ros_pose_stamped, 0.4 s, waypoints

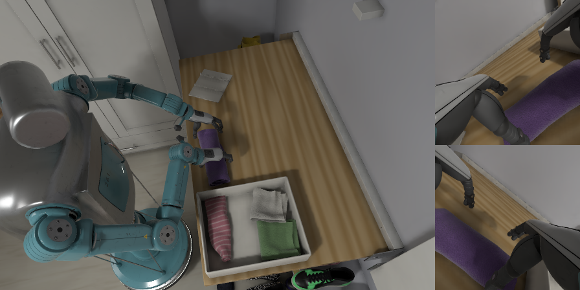R 470 89 864, 2 14 -99, 100 3 2, 96, tips 15 -12 123, 22 106 124, 4 106 125. L 463 238 864, 3 -13 -99, -100 -3 -2, 96, tips 15 12 123, 22 -106 124, 4 -106 125. Base. Camera 478 -517 1915, 1 55 -84, 98 -18 -11
right_pose: {position: {x: 0.4696, y: 0.0894, z: 0.8642}, orientation: {x: -0.694, y: -0.716, z: -0.058, w: 0.042}}
right_gripper: {position: 0.0960}
right_thumb: {thumb_x: 0.0149, thumb_y: -0.0121, thumb_z: 0.1230}
right_index: {index_x: 0.0216, index_y: 0.1059, index_z: 0.1242}
right_middle: {middle_x: 0.0043, middle_y: 0.1063, middle_z: 0.1252}
left_pose: {position: {x: 0.4635, y: 0.2383, z: 0.8645}, orientation: {x: 0.716, y: -0.695, z: 0.056, w: 0.037}}
left_gripper: {position: 0.0960}
left_thumb: {thumb_x: 0.0148, thumb_y: 0.0116, thumb_z: 0.1227}
left_index: {index_x: 0.0215, index_y: -0.1055, index_z: 0.1243}
left_middle: {middle_x: 0.0041, middle_y: -0.1059, middle_z: 0.1253}
base: {forward: 0.0000, left: 0.0000, turn_left: 0.000}

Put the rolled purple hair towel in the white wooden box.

right_pose: {position: {x: 0.4699, y: 0.0875, z: 0.7973}, orientation: {x: -0.694, y: -0.716, z: -0.059, w: 0.042}}
right_thumb: {thumb_x: 0.0149, thumb_y: -0.0122, thumb_z: 0.1232}
right_index: {index_x: 0.0215, index_y: 0.1060, index_z: 0.1242}
right_middle: {middle_x: 0.0046, middle_y: 0.1067, middle_z: 0.1256}
left_pose: {position: {x: 0.4627, y: 0.2362, z: 0.7976}, orientation: {x: 0.719, y: -0.692, z: 0.056, w: 0.038}}
left_thumb: {thumb_x: 0.0149, thumb_y: 0.0110, thumb_z: 0.1233}
left_index: {index_x: 0.0216, index_y: -0.1050, index_z: 0.1242}
left_middle: {middle_x: 0.0041, middle_y: -0.1056, middle_z: 0.1252}
